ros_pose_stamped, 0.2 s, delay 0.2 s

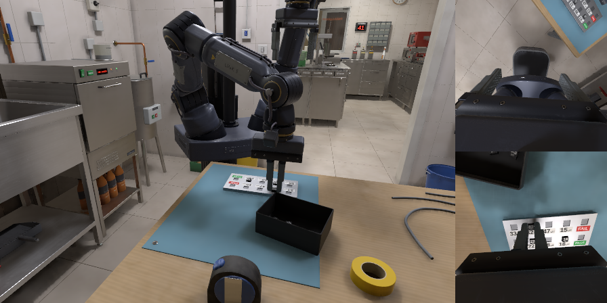R 591 -151 23, 0 0 -100, -62 -79 0, 11. L 376 26 303, 0 0 -100, 0 -100 0, 110. Camera 1075 -479 334, -86 37 -36, 39 92 0
right_pose: {position: {x: 0.5912, y: -0.1511, z: 0.0231}, orientation: {x: 0.945, y: -0.327, z: -0.001, w: 0.000}}
right_gripper: {position: 0.0107}
left_pose: {position: {x: 0.3764, y: 0.0259, z: 0.3032}, orientation: {x: -1.000, y: 0.000, z: 0.001, w: 0.000}}
left_gripper: {position: 0.1100}

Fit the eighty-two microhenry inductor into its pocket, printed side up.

right_pose: {position: {x: 0.5913, y: -0.1512, z: 0.0206}, orientation: {x: 0.945, y: -0.327, z: -0.001, w: 0.000}}
right_gripper: {position: 0.0217}
left_pose: {position: {x: 0.3764, y: 0.0260, z: 0.3032}, orientation: {x: -1.000, y: 0.000, z: 0.000, w: 0.000}}
